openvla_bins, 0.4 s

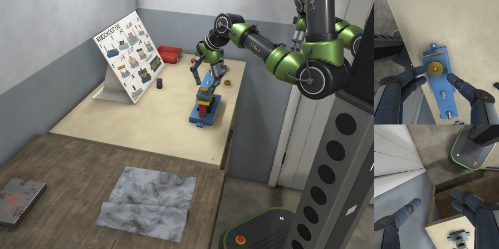R 512 -359 1468, -4 83 56, -50 47 -73, 60, tips 0 -39 145, 12 38 146, -12 38 146. L 67 -149 1149, -4 83 56, -83 -34 45, 39, tips 0 28 145, 12 -28 146, -12 -27 146. Base. Camera 671, 4 -83 -56

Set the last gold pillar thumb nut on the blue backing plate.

128 128 128 128 128 128 121 128 128 128 128 128 128 128 128 128 158 86 185 128 126 127 100 128 128 129 128 128 128 128 128 128 128 128 128
